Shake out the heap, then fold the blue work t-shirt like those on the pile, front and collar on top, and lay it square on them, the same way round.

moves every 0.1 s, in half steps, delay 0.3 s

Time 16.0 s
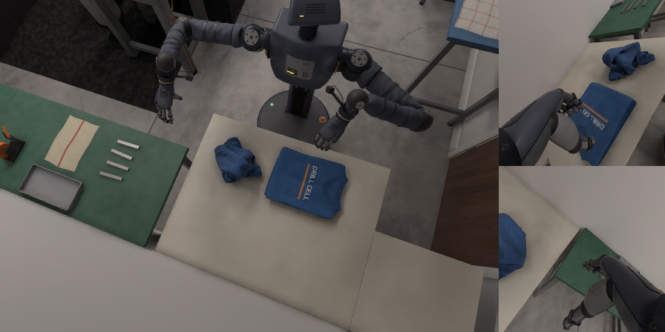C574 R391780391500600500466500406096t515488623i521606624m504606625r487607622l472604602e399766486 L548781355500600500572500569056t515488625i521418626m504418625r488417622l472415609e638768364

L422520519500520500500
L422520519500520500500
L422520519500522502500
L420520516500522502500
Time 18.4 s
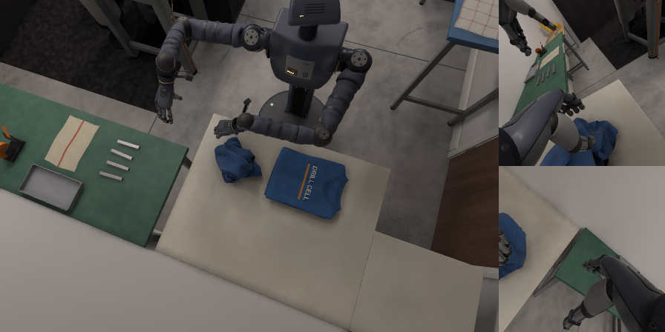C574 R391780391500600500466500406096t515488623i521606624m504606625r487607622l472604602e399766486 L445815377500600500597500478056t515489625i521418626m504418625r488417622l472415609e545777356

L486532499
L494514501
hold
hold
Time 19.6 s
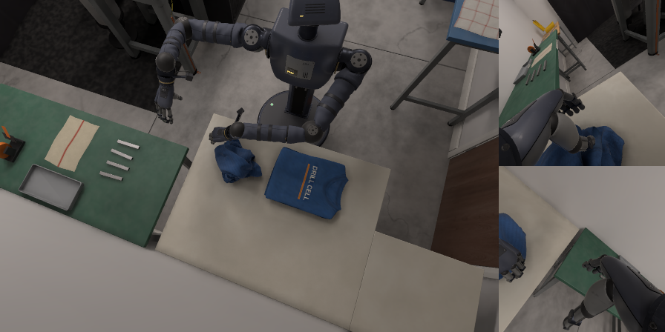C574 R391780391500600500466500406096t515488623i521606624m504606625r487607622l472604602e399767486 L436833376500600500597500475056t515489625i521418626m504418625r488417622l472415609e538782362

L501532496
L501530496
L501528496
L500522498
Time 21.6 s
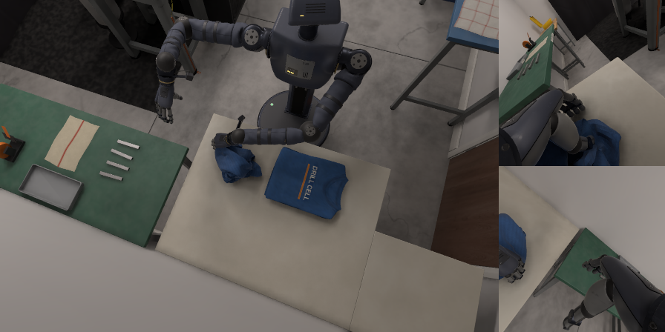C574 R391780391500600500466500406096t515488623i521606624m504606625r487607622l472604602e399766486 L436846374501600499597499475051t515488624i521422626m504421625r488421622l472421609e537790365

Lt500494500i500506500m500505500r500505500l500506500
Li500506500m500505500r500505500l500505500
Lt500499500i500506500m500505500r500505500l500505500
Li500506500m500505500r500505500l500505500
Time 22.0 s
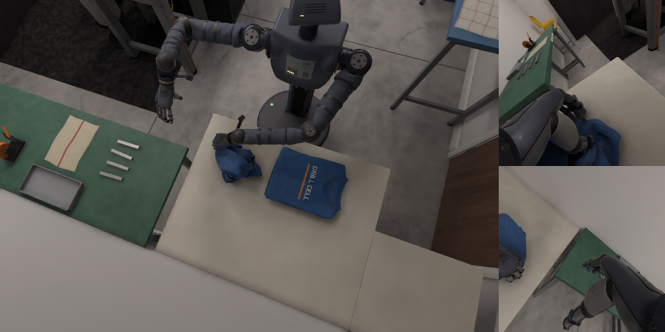C574 R391780391500600500466500406096t515488623i521606624m504606625r487607622l472604602e399767486 L436846374501600499597499475044t515487624i521429626m504428625r488427622l472428609e537790365

Li500507500m500505500r500505500l500505500
Li500507500m500505500r500505500l501505500
Li500507499m500505499r500505500l501505500
Li500507499m500505499r500505500l500505500
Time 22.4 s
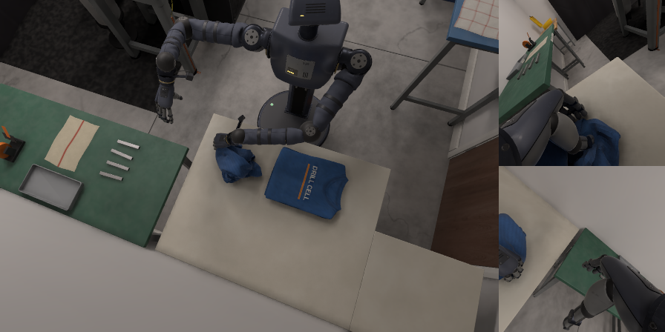C574 R391780391500600500466500406096t515488623i521606624m504606625r487607622l472604602e399767486 L436846374501600499597499475037t515487624i521437626m504434625r488434622l472434609e537790365

Li500506500m500505500r500505500l500504500
Li500505500r500505500l500505500
Li500506499m500504500r500505500l500505500
Lm500505500r500506500l500505500
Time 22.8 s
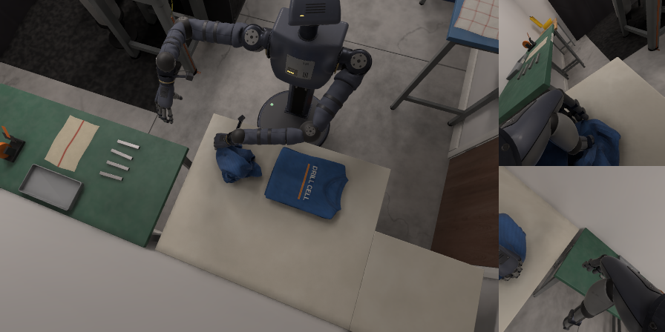C574 R391780391500600500466500406096t515488623i521606624m504606625r487607622l472604602e399767486 L436846374501600499597499475029t514487624i521446625m504440625r488440622l472440609e537790365

Lm500505500r500506500l500505500
Lm500505500r500506500l501505500
Lm500505500
Lt501491500m500501500
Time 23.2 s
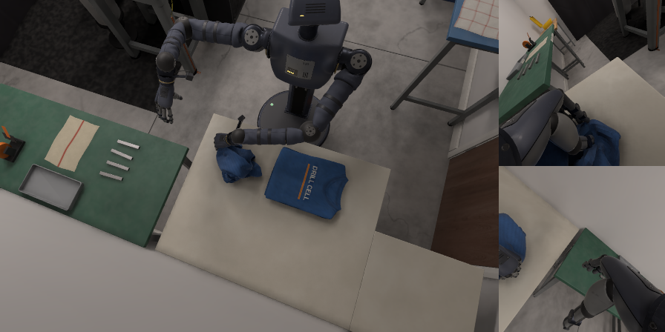C574 R391780391500600500466500406096t515488623i521606624m504606625r487607622l472604602e399767486 L436846374501600499597499475024t514487624i521452625m504446625r488447622l472446609e537790365

Lt502477497i499507497m500503498
Lt503464492i498513494m500506496
Lt504459487i498516492m501510495
Li498512493m501510496
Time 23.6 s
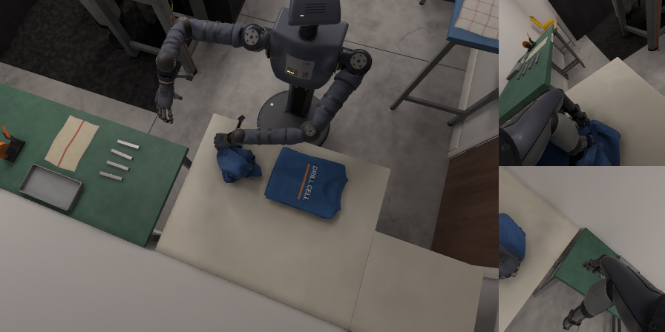C574 R391780391500600500466500406096t515488623i521606624m504606625r487607622l472604602e399767486 L436846374501600499597499475020t514487624i521454624m504451626r487452622l473450609e537790365

Lt504467487
Lt504467487
Lt504467486
L502508500t504467486
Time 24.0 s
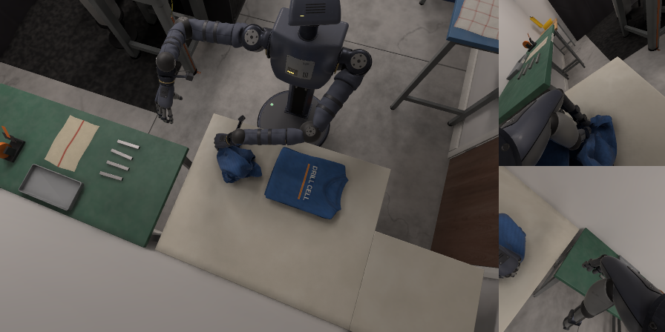C574 R391780391500600500466500406096t515488623i521606624m504606625r487607622l472604602e399767486 L436846374500600499597499475001t515472623i520458623m506454624r487452622l473450609e538790365

hold
hold
L502508500
hold
L502506499
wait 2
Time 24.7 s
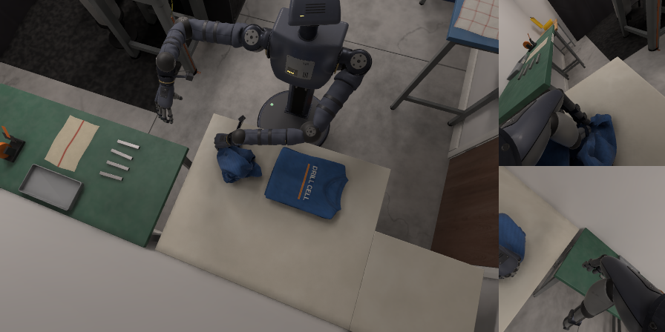C574 R391780391500600500466500406096t515488623i521606624m504606625r487607622l472604602e399767486 L437846374500600499597500475000t515470623i521456623m505454625r488452622l473450609e538790364

L504506499
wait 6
L502496499
L504488499e504486493
L502476500
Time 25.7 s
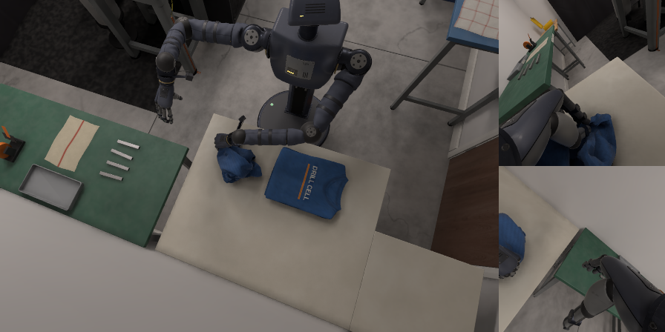C574 R391780391500600500466500406096t515488623i521606624m504606625r487607622l472604602e399767486 L437846374500600499597500475000t515470623i521456623m505454625r488452622l473450609e538790364

L501464502
L501456502
L502454500
L504454501
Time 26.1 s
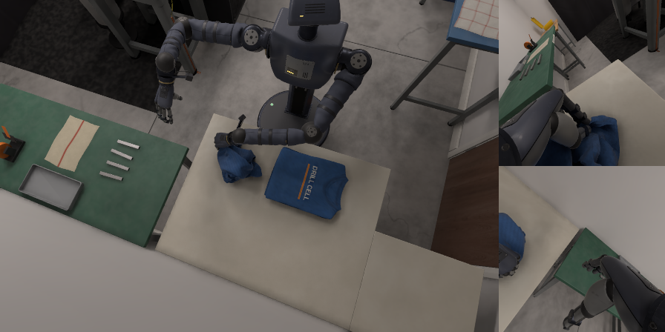C574 R391780391500600500466500406096t515488623i521606624m504606625r487607622l472604602e399766486 L437843374500600500597500475000t516470623i521456623m505454625r488452622l473450609e539788363

L506454499
L506454499
L509456498
L511456496
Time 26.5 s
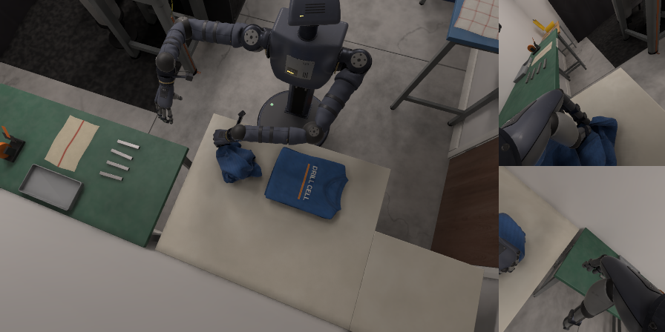C574 R391780391500600500466500406096t515488623i521606624m504606625r487607622l472604602e399766486 L438833374500600500597500475000t516470623i521456623m505454625r488452622l473451609e540783361

L514456495e509470488
L514458495500502500500e513462487
L514462495e511460488
L511470496e508468492
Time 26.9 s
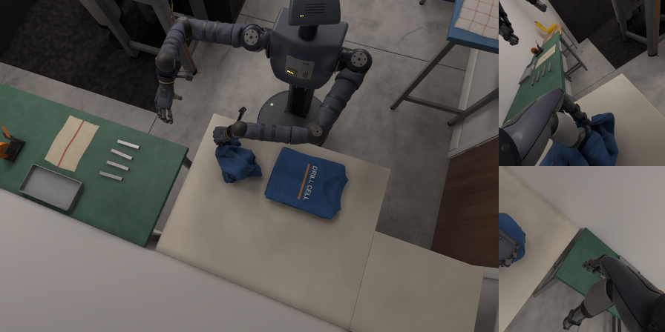C574 R391780391500600500466500406096t515488623i521606624m504606625r487607622l472604602e399766486 L440823373500600500597500475000t516470623i521456623m505454625r488452622l473451609e541778359

L507480496
L503490497
hold
hold
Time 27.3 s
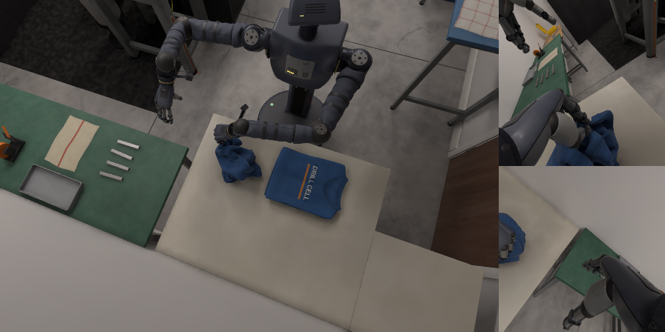C574 R391780391500600500466500406096t515488623i521606624m504606625r487607622l472604602e399766486 L442815372500600500597500474000t516470623i521456623m505454625r488452622l473451609e544770356

hold
hold
L502500500
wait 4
Re501508494
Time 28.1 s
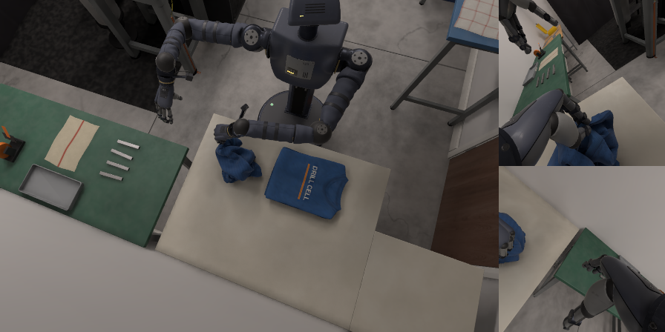C574 R391780391500600500466500406096t515488623i521606624m504606625r487607622l472604602e399766486 L442815372500600500597500474000t516470623i521456623m505454625r488452622l473451609e544770356

Re498518489 Le500502502
Re499524485
Re499526485
Re499532479
Re499534477
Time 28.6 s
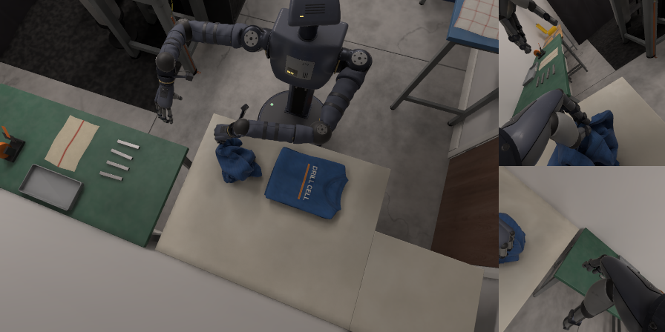C574 R391780391500600500466500406096t515488623i521606624m504606625r487607622l472604602e399768485 L442815372500600500597500474000t516470623i521456623m505454625r488452622l473451609e544770356

R500500500499502498500 L503492497502496500500
R499500498496502491500 L506478491506490499500
R499498498493502484500e501510496 L509464488510486500500
R499498496492502480500 L512454484512482501500e519468488
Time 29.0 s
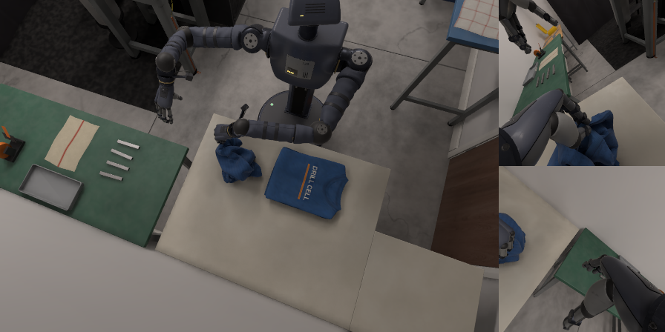C574 R391780391501600499466500406096t515488623i521606624m504606625r487607622l472604602e398775481 L443815372500600500597500474000t516470623i521456623m505454625r488452622l473451609e544770356

R497500495491504477500 L515446479514478501500e524450487
R499500494489504475500 L516440477516474502500e527454488
R499502494488504473500 L518440477516474502500
R499500494488504474500 L517440479516476500500
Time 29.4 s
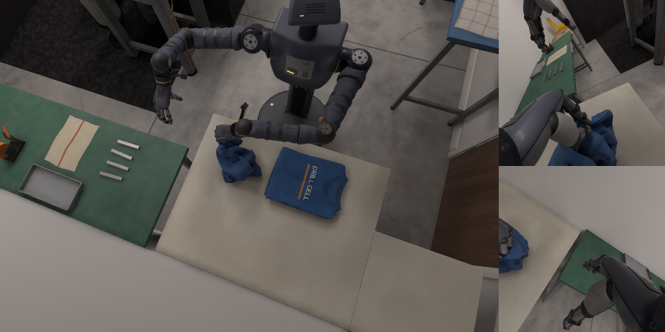C574 R391780390513599494464500407096t515488623i521606624m504606625r487607622l472604602e399777481 L445806369499600508599502486000t515470623i521456623m505454625r488452622l473451609e547766354

R501500494489504475500 L518438477516474500500
R501502494490504473500 L520438478516474502500
R501502494490504473500 L521440480516476502500
R502502492489504475500 L521440482516476502500e524466495
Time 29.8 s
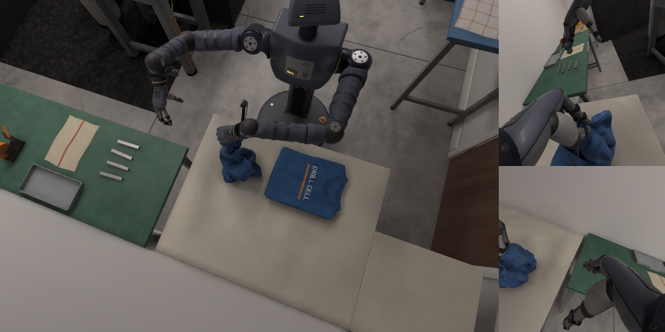C574 R391780388532593485461499408096t515488623i521606624m504606625r487607622l472604602e399782481 L448793365495598520600504506000t515470623i521456624m506454625r488452622l473451609e553758352

R504502493488504474500 L521440482516474500500
R503502495488504473500 L521440480516474500500
R503504495490502473500 L523438483518476502500t504468486
R504502493489504475500 L523438483516476504500
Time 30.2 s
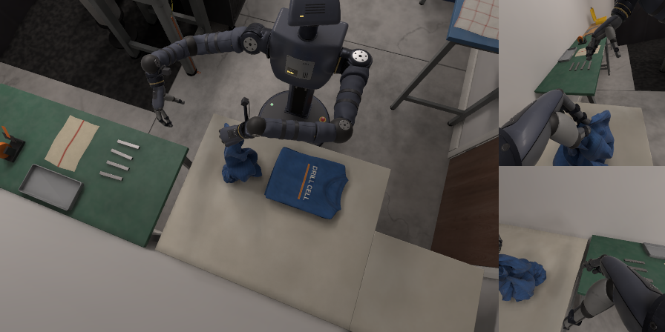C574 R392780386550583476458499409096t515488623i521606624m504606625r487607622l472604602e401788479 L452779361489595530596503526000t515470623i521456624m506454625r488452622l473451609e559752350

R508502494489504479500 L524440485515476508500
R508502494490502481500 L526438486513476513500
R510502494490502481500 L526436486513476515500
R510502492490504481500 L526438486513478513500
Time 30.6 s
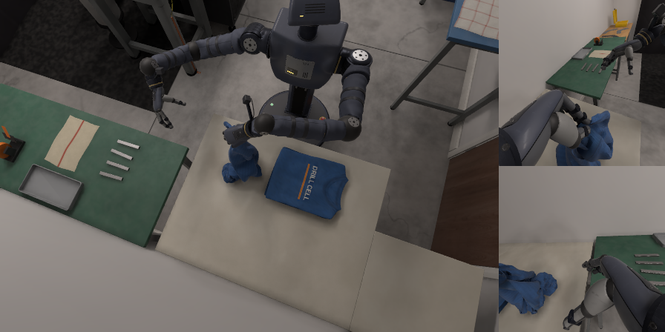C574 R394780384565569468456500410096t515488623i521606624m504606625r487607622l472604602e403795477 L457766357480590539590501544000t514469623i521456624m506453625r488452622l473451609e565746350

R510502492490504481500 L526438486513478513500
R510502492490502481500 L526438486513476513500
R510502492490502481500 L527438488513476513500
R512504491490504481500 L527438488513478513500
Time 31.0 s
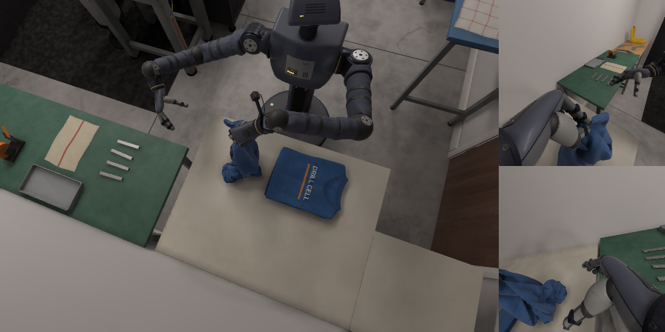C574 R396780383573557462454500411096t515488623i521606624m504606625r487607622l472604602e406802476 L462752354463583543580505560000t514469623i521455624m506453625r488452622l473451609e574742349

R512504491490504481500 L527438488513478515500
R512502491488502481500 L527438488513476515500
R514502491488502481500 L527436488513476513500
R515504489490504481500 L527436488513478513500e532470514
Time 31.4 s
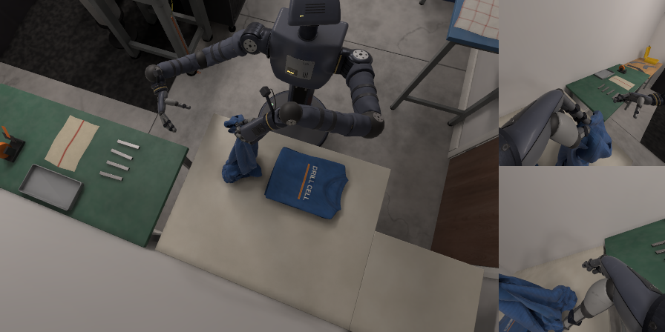C574 R398780380579543456451500413096t515488623i521606624m504606625r487607622l472604602e409809474 L467738351447573542567506574000t514469623i521455624m506453626r488452622l473451609e582738350

R515504489490504481500 L529438490511478513500e532470514
R517502490490504483500 L529438490511476513500e528476513
R517502490490502483500 L527440492511478513500e523476514
R514502491492502484500 L527446492511480513500
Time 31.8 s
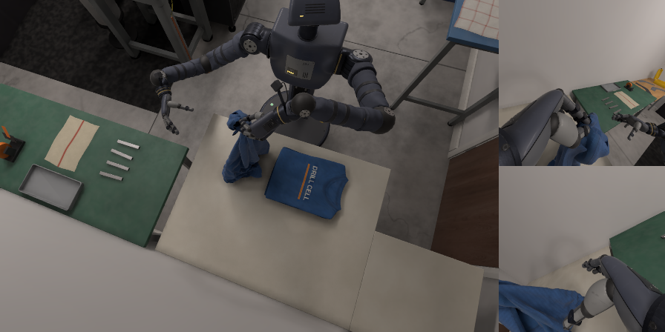C574 R402780378583527451449500414096t515488623i521606624m504606625r487607622l472604602e414815472 L472723348432563538552505585000t513468623i521455624m506452626r487452622l473451609e589733352

R512502493493502486500 L520458494510484511500
R509502496494502490500 L513470497507488506500
L507482497503494503500
hold
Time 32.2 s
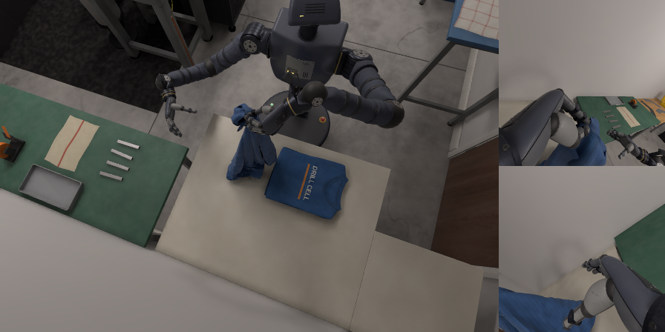C574 R405780376584513448448500415096t515488623i521606624m504606625r487607622l472604602e419822471 L478711346421552531538501593000t513468623i521455624m506452626r487452622l473451609e595728354

hold
hold
hold
R502496500 L502496500
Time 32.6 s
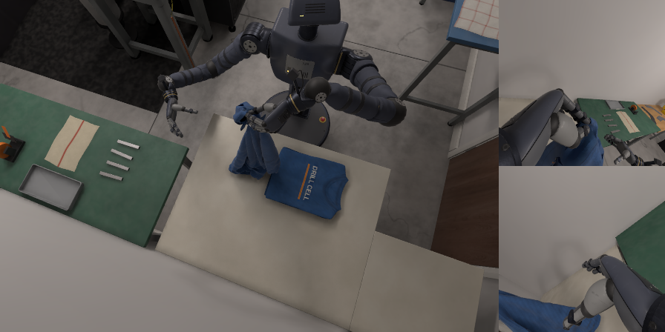C574 R406780375584509447447500415096t515488623i521606624m504606625r487607622l472604602e421824470 L479707346419550529534500594000t513468623i521455624m506452626r487452622l473451609e596726355

R500488500e497484503 L502488500e502486500
R500478500e497474503 L500478500e502476500
R502472500e500470502 L501470502e502470500
R502466500e500466500 L501464502e500464500
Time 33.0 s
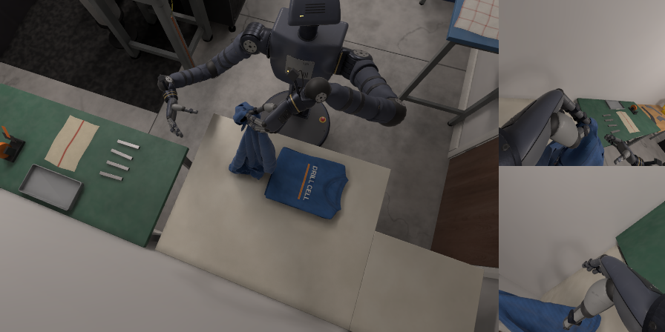C574 R406780375585509447447500415096t515488623i521606624m504606625r487607622l472604602e421824470 L479707346419550530534500594000t513468623i521455624m506452626r487452622l473451609e595726355

R500456500e498458500 L500456500e500458502
R500450500e496454499 L500450500e498456501
R500450500e496454499 L501450502e498456501
R500452502e498456500 L501452502e498456501
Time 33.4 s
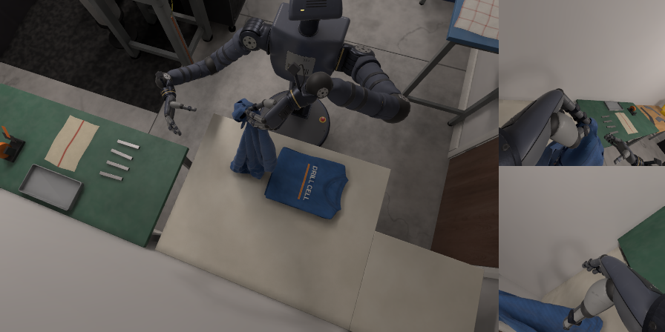C574 R406772375585509447447500415096t515488623i521606624m504606625r487607622l472604602e421817471 L479700346419550529534500594000t513468623i521455624m506452626r487452622l473451609e596720356

R501458502e500458500 L500458500e500458500
R502460500e500460500 L500460500e500458500
R500460500e500460498 L502460500e500460500
R500460500e500460498 L502460500e500460500
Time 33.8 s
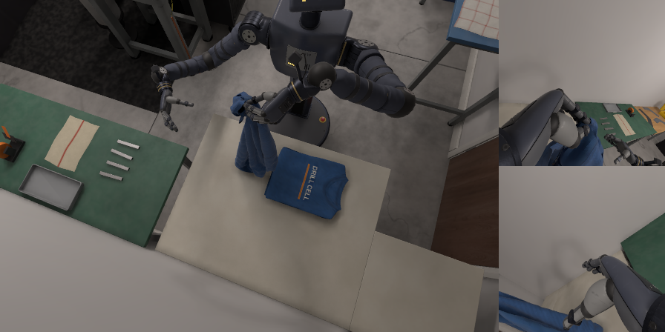C574 R406762375585509447447500415096t515488623i521606624m504606625r487607622l472604602e420807471 L479689346419550529534500594000t513468623i521455624m506452626r487452622l473451609e595710356

R500460500e500458500 L500460500e500460500
R500460500e500460500 L500460500e500460500
R500458500e498460500 L500458500e500460500
R500460500e500460500 L502458500e500460500
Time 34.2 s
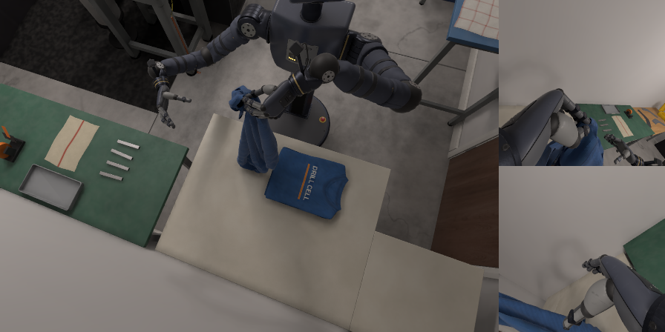C574 R406753375584509447447500415096t515488623i521606624m504606625r487607622l472604602e420798470 L479680346419550529534500594000t513468623i521455624m506452626r487452622l473451609e595701356

R502462500e502460500 L502460500e502460500
R502460500e500460500 L502458500e500458500
R500458500e500460500 L502460500e500460500
R500460502e500460500 L500462502e500460500
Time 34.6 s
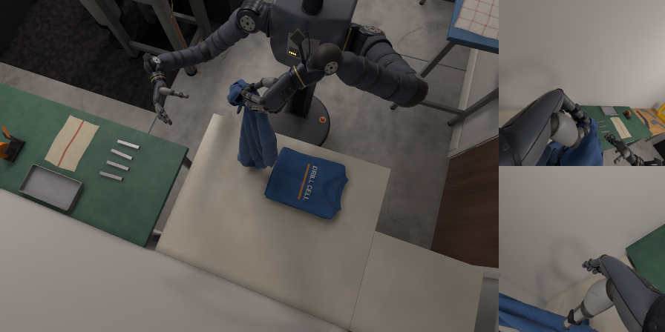C574 R406744375585509447447500415096t515488623i521606624m504606625r487607622l472604602e420789471 L479671346419550530534500594000t513468623i521455624m506452626r487452622l473451609e595692356

R500460502e500460500 L500460500e500460500
R502458500e500460500 L500456500e498458500
R502458500e500458500 L502456500e500458500
R500458500e500458500 L502458500e500458500
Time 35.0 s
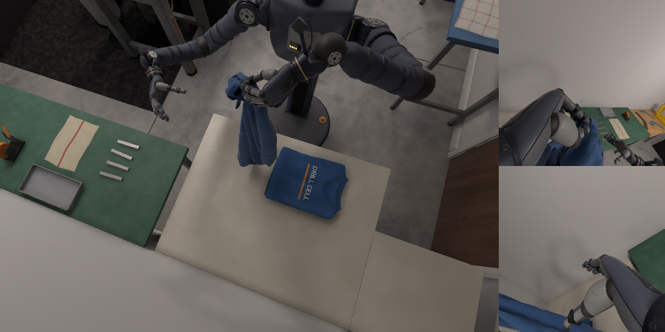C574 R406735375584509447447500415096t515488623i521606624m504606625r487607622l472604602e420780471 L479662346419550529534500594000t513468623i521455624m506452626r487452622l473451609e595683356

R500460500e500460500 L502460500e500460500
R500462500e500462500 L500462500e500462500
R500462500e500462500 L500460500e500460500
R500460500e500460500 L500460502e500460500
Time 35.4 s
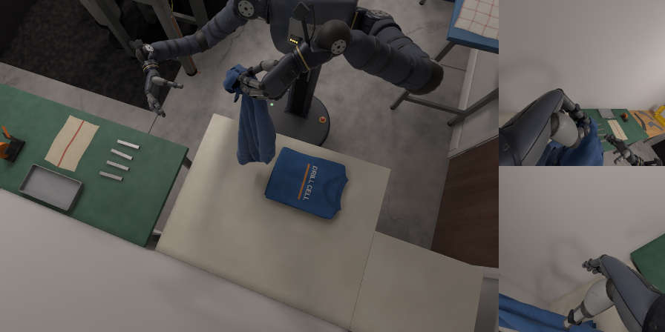C574 R406726375584509447447500415096t515488623i521606624m504606625r487607622l472604602e420771471 L479653346419550529534500594000t513468623i521455624m506452626r487452622l473451609e595674356

R502460500e500460500 L501460502e500460500
R501460502e500460500 L502460500e500460500
R501462502e502462500 L502460500e502460500
R500466500e504464501 L500466500e502462499
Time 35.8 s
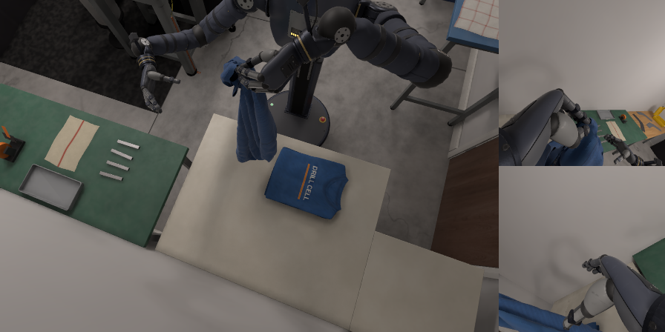C574 R406717375585509447447500415096t515488623i521606624m504606625r487607622l472604602e420762471 L479644346419550529534500594000t513468623i521455624m506452626r487452622l473451609e595665356

R500474500e504468501 L500474500e505468497
R500484500e504478501 L500482500e502478499
R500492500 L502490500
hold
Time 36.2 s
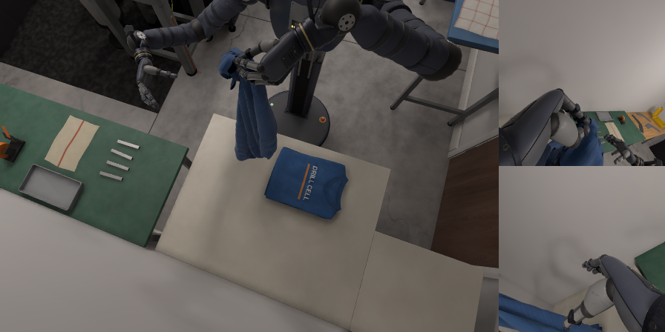C574 R406709375584509447447500415096t515488623i521606624m504606625r487607622l472604602e420754471 L479637346419550529534500594000t513468623i521455624m506452626r487452622l473451609e595657356

hold
hold
hold
hold
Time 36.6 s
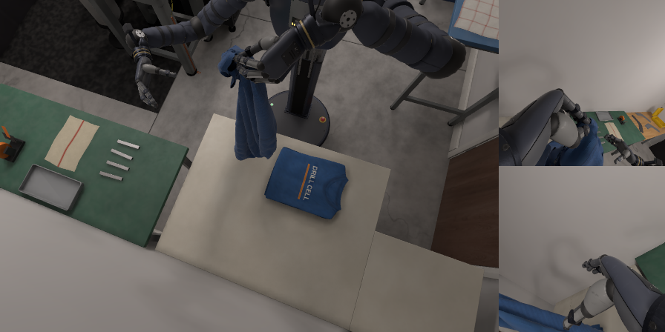C574 R406708375584509447447500415096t515488623i521606624m504606625r487607622l472604602e421751471 L479635346419550529534500594000t513468623i521455624m506452626r487452622l473451609e596654356

R502498500
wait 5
L502498500500494500500
L502498500500488502500
L504498501500482502500
L506500501500476500500
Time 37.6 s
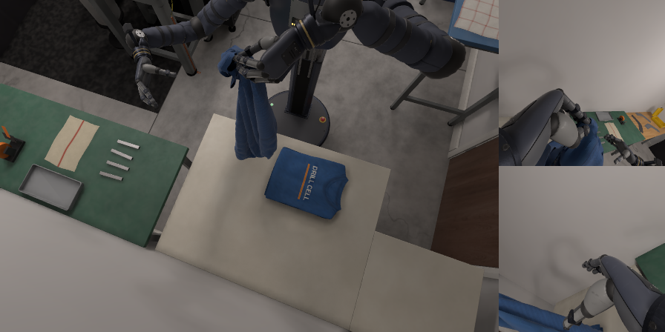C574 R406708375584509447447500415096t515488623i521606624m504606625r487607622l472604602e421751471 L479635346419550529534500594000t513468623i521455624m506452626r487452622l473451609e596654356

L506500501500472500500
L503500503500470502500
L503498503500468502500r500501499
L504498501500468502500t506470487
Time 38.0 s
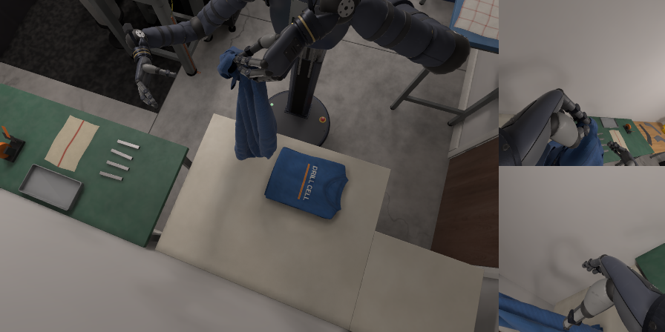C574 R406708375585509447447500415096t515488623i521606624m504606625r487607622l472604602e421751471 L479635345415549518521500598000t513468623i521455624m506452626r487452622l473451609e597651358

L504500501498470501500e487466522
L504500501498470501500
L506498501500468502500i497517491
L506498501500468502500
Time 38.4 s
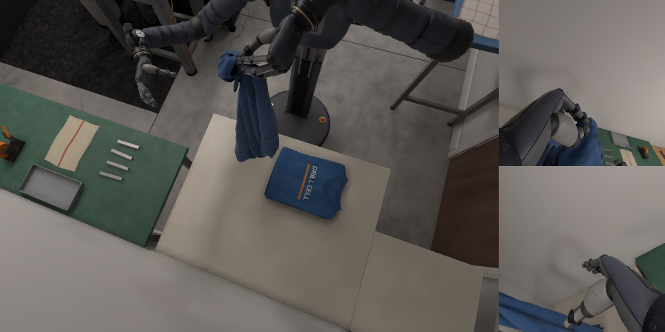C574 R406708375585509447447500415096t515488623i521606624m504606625r487607622l472604602e421751471 L480635345412548498498501600000t513467623i521454624m506451627r487452622l473451609e595645361

L504498501500468502500m499512493
L502500500500470500500
L502500500500470500500
L502500500500468502500e465474529
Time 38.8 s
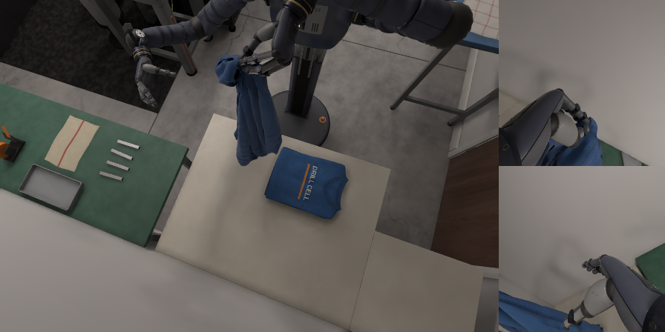C574 R406708375584509447447500415096t515488623i521606624m504606625r487607622l472604602e421751471 L481635344415546476474502597000t513467623i521454624m506451627r487452622l473451609e591638366

L502498500500468502500
L502498500500468502500
L502500500500470502500
L502500500500470502500
